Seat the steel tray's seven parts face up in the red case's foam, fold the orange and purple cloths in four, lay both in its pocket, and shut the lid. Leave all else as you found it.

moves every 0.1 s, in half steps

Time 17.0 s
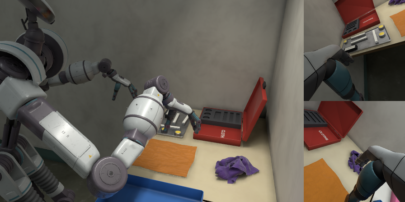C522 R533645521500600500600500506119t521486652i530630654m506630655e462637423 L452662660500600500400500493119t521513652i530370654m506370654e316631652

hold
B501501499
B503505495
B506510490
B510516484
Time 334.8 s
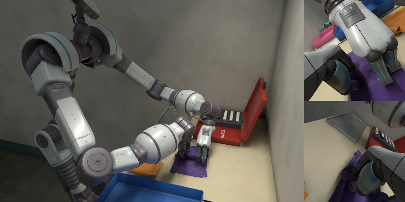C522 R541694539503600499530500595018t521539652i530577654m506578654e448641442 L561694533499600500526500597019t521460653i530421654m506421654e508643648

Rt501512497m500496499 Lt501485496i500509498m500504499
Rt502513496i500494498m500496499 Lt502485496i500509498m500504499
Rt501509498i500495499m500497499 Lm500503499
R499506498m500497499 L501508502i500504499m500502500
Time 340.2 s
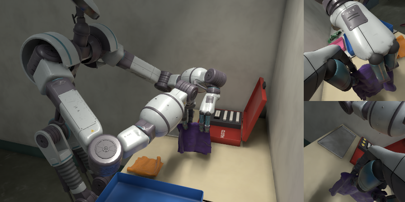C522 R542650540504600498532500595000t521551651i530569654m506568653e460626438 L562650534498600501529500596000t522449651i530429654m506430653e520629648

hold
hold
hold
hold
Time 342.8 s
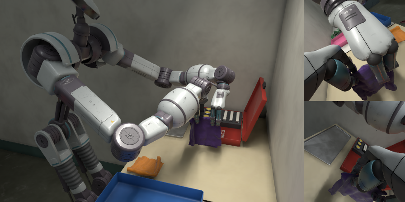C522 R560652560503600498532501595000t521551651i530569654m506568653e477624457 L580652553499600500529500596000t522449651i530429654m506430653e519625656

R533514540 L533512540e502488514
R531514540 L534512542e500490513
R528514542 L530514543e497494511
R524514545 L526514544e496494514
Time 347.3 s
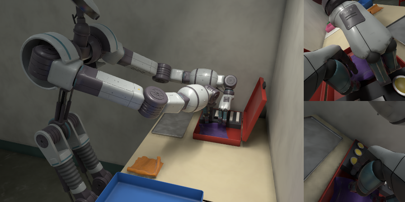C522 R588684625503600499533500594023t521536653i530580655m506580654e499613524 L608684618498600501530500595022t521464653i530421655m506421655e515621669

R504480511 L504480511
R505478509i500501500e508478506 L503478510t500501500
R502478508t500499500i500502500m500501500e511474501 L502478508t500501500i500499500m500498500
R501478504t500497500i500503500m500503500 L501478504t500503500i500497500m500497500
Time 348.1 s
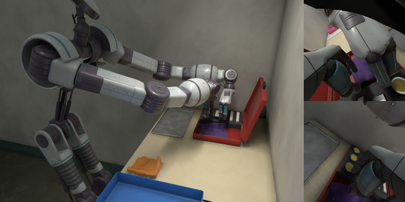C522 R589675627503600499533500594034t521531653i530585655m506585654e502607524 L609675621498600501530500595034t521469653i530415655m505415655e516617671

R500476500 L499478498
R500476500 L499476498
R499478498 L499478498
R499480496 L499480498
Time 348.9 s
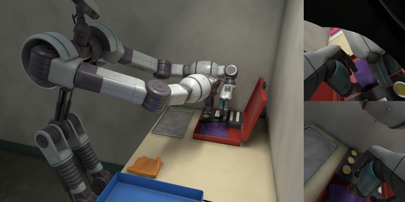C522 R588668627503600499533500594034t521531653i530585655m506585654e503604521 L609668620498600501530500595034t521469653i530415655m505415655e516615672

hold
hold
R498502494t500504500i500496500m500497500 L499502496t500496500i500504500m500504500
R495506491t500506500i500495500m500495500 L496506493t500494500i500505500m500506500
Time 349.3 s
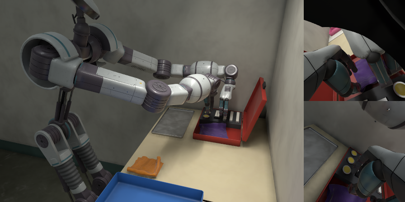C522 R588668626503600499533500594031t521532653i530583655m506584654e503604521 L609668620498600501530500596031t521468653i530416655m506417655e516615672

R488514483i500495500 L490514488i500505500e492504509
R483520478t500505500i500495500m500495500e499508469 L487520485t500495500i500505500m500506500e490508509
R480524477t500504500i500496500m500495500 L485526484497498499500t500496500i500505500e488514508
R483524478498498501500t501502500m500499500 L486528483497498499500t500497499i500503499m500502499e488516502
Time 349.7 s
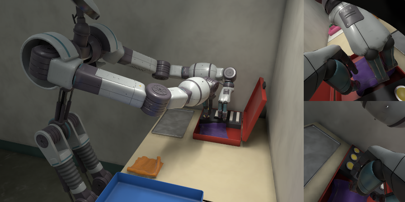C522 R585672622504600499533500594019t521538653i530577655m506578654e503606514 L606672616499600500529500596018t521462653i530423655m506423655e514617674

R481532485499498503500t501508498i500494498m500497499 L486534488t500499500i500501500m500502500e490516501
R484532490t500502500i500497500m500497500 L489536491t500497500i500503500m500503500
R487532493t500499500i499500500m501500500 L491534497t500498500i500501500m500501500
R489528497t500503499i500498499m500499499 L493532498t501491497i500507498m500503498
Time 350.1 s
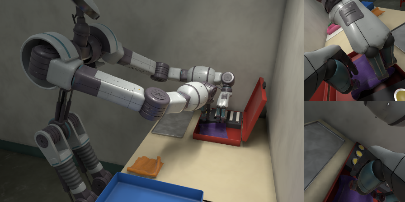C522 R582679620503600499532500595014t522541653i530575654m506576654e501609511 L604680615499600500529500596013t522459653i530425654m506426654e512620674

R492520500t500499500i500499500m500499500 L496524499t500499500i500502500m500501500
R494514502i501500500m499500500 L497516499t500498500i500501500m500501500
Rt500504499i500498500m500499500 L498506501t500494499i500503499m500503500
Rt501512497i500492498m500496499 Lt500502501i500499501m500500501
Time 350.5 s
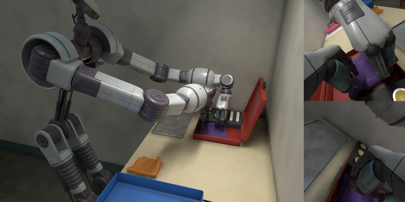C522 R581681620503600499532500595010t522543652i530573654m506575654e500611511 L603682615499600500529500596004t522453652i530429653m506428654e511622673

R500500500t501515495i499490497m501495498 Lt500501500i500500501m501500500
Rt501512496 Lt499504501i500498501m500498500
Rt499492503i500506502m500501501 Lm500499500
R500504500t500492503i500504502m500503502 L500502500t500501501
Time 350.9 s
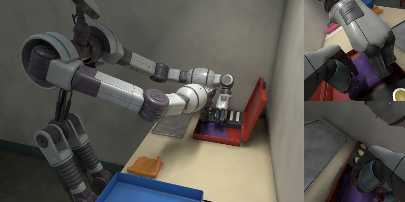C522 R581681620503600499532500595001t522549651i529569653m506572653e500611512 L603682615499600500529500596009t521457653i530427654m506426654e511622673

R501508502t499491503i500505502 L501506502
R501510504m500501501 L501510502
R502510506t500498501 L501510504
R501510504 L501510504
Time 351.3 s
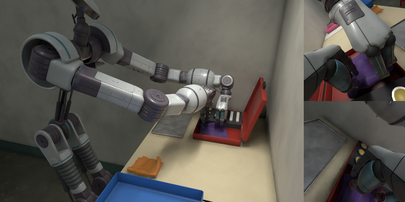C522 R581683621503600499532500595010t521543653i529573655m506574655e500612513 L603684616499600500529500596010t521457653i530427654m506426655e511622673

R501512504 L501510504
R501512504 L501510502
R501510504 L501510502
R501510504 L501512504
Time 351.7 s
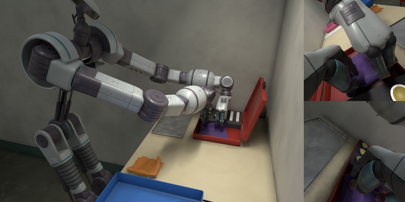C522 R581685622503600499532500595010t521543653i529573655m506574655e500613515 L603686616499600500529501596010t521457653i530427654m506426655e511623672

R501510504 L501512504
R501512504 L501510504
R501510504 L501510502
R501510504 L501510504
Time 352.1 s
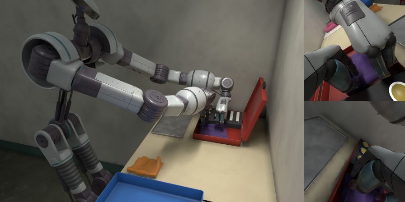C522 R582687622503600499532500595010t521543653i529573655m506574655e499614516 L604688617499600500529501596010t521457653i530427654m506426655e511623672

R501510504 L501510504
R501512504 L501510504
R501512504 L501510504503502501500
R501510504 L501510504
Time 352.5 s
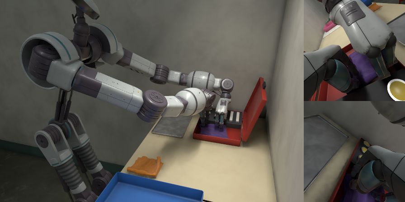C522 R582690623503600499532500595010t521543653i529573655m506574655e499615518 L604690618498600501530500596010t521457653i530427654m506426655e512624671

R501510504501500497500 L501508504500500500500
R501508502 L501508502
R500506500
hold
hold
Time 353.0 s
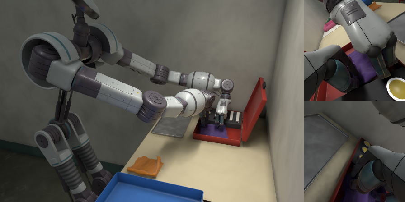C522 R582691624504600499532499595009t521543653i529573655m506573654e498616518 L604692618498600500529500596010t521457653i530427654m506426655e512624670

hold
R500494500 L501492502
R501482502t500498500i500502500m499503500 L501482502t500501500i500498500m500499500
R501464502499502503500t500496500i500504500m499504500e512476492 L500464500t500503500i500497500m500497500
R497448499t500497500m500503500e516468483 L497448497i500497500
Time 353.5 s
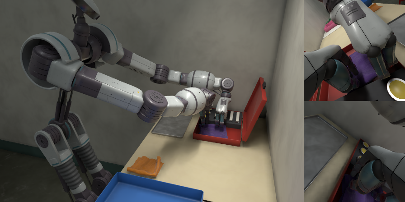C522 R582687624503600499533500594013t521541653i529574655m505575654e499614517 L604688618498600500529500596012t521458653i530426654m506425655e512623672

R491430486 L492428488
R483420472 L485416473
R475420453 L474416458e499478523
R466432439t500498500i500501500m500501500 L468426445t500501500i500499500m500499500
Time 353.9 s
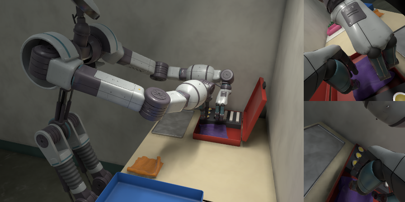C522 R579673619503600499533500594016t521540653i529577655m506577654e502608506 L601673613499600501529500596016t521460653i530424654m506423655e511619676

R463448434t500495500i500505500m500505500 L462448438t500505500i500495500m500496500
R458466433t500492500i500508500m500508500e492486408 L459466435t500508500i500492500m500492500
R457476428t500493500m500507500 L455476430t500508500i500492500m500492500
R453478422t500495500 L453478424m500495500
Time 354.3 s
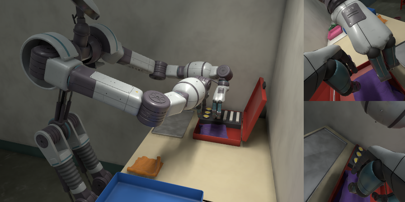C522 R571664605504600499533500594030t521533653i529583655m506584654e500605487 L593664601499600501529499596030t521467653i530417654m506417655e510619678

R449482417 L449482417
R446484414e468494405 L446484414
R445488410e464492404 L445486412
R445488410 L445488410
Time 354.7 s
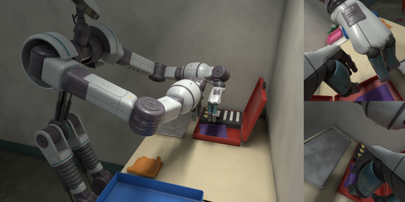C522 R560660589504600499533500594033t521531653i529585655m506585654e493604467 L582660584499600501529499596034t521469653i530415654m506415655e509622676

R445494410 L445496410
R449496411t500499500i500501500m500501500 L447496412t500501500m500499500
R452498412t500496500i500505500m500505500e451496417 L450498415t500504500i500496500m500496500e511516469
R452502414t500495500i500505500m500505500e448492420 L450500415t500505500i500495500m500495500
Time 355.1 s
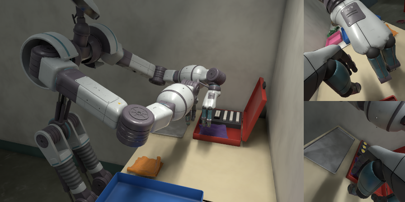C522 R550659571504600499533500594036t521530653i529586655m506586654e483604449 L571660566499600501529500596035t521470653i530414654m506414655e510626670

R452502414 L455500416
R454502414 L454500414
R454504414 L454504414
R454504414 L452506414
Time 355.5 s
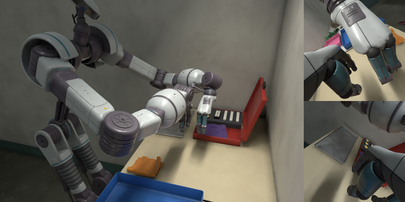C522 R540659554504600499533500594043t521526653i529590655m506590654e471603434 L562660549499600501529500596043t521474653i530410654m506410655e513630662

R455506416e436488434 L455506416
R458508419 L459508421
R466508431 L463508430
R472508444 L472506444
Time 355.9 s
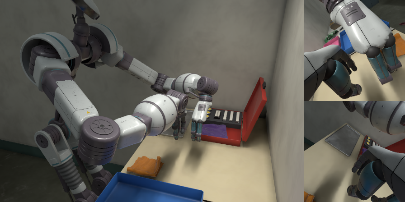C522 R531661537504600499533500594043t521526653i529590655m506590654e457601422 L553661533499600501529500596043t521474653i530410654m506410655e514634652

R480506462 L482506462
R488504476 L489504478
R497502490 L495502491
hold
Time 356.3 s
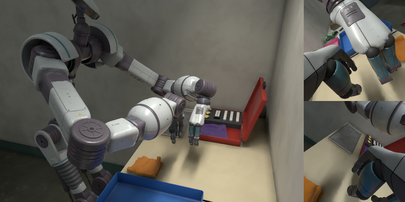C522 R528662532503600499533500594043t521526653i529590655m506590654e452601418 L550662527499600501529500596043t521474653i530410654m506410655e515636648

hold
hold
hold
R494500495t500501500m500499500 L494500495i500501500m500501500
R489500491 L489500491
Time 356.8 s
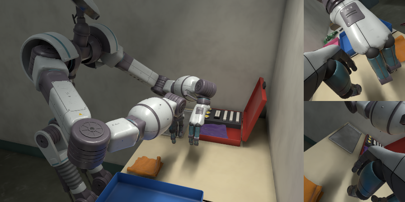C522 R528662532503600499533500594043t521526653i529590655m506590654e452601418 L550662527499600500529500596043t521474653i530410654m506410655e515636648

R476502482 L476502482
R465502475 L465502475501500502500t500499500
R453506469500498500500e455490470 L450504467
R444508463 L442506461
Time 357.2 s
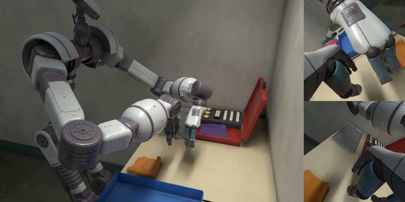C522 R522662527503600498533500595042t521527653i529590655m506589654e445600413 L543662522498600501529500596042t521473653i530411654m506411655e514638645

R438512463 L435510459
R437514465 L436514461
R436514468 L435514466500502500500
R436516470 L436516468
